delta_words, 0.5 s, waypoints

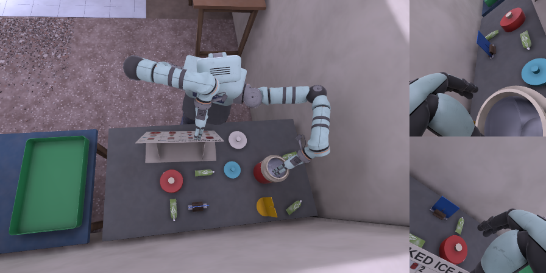R 60 788 309, 0 100 0, -21 0 -98, 81, tips 13 -10 103, 18 89 104, 3 90 105. L 480 935 180, 0 100 0, 78 0 63, 81, tips 13 12 103, 20 -91 104, 5 -91 105. Base. Camera 1172, 9 94 32, 100 -10 0

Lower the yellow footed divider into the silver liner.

R near 1 tipaway 0 L left 1 down 10 near 32 cw 5 close 18t499483502i500515502m500512500 B500500500
